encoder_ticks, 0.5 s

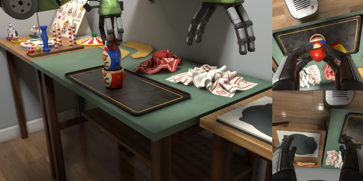R joints 21 -13 79 46 121 147 10, 479 -351 236, 0 0 -100, 0 100 0, 126, tips 18 -74 147, 18 74 147, -18 74 147, -18 -74 147. L joints -14 -1 41 75 115 154 20, 496 94 178, 0 0 -100, 32 95 0, 22, tips 19 19 145, 18 -19 146, -18 -19 146, -18 20 146. Torso joints 799. Camera -162 -755 399, 63 69 -36, 73 -68 -3
2288,1896,2950,2575,3422,3719,2158,126,18,-74,147,18,74,147,-18,74,147,-18,-74,147,1889,2042,2514,2899,3352,3803,2271,22,19,19,145,18,-19,146,-18,-19,146,-18,20,146,799

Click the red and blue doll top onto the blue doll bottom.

2289,1895,2949,2576,3423,3719,2158,126,18,-74,147,18,74,147,-18,74,147,-18,-74,147,1888,2083,2357,2940,3486,3636,2406,7,19,7,141,20,0,139,-16,0,138,-16,0,138,799
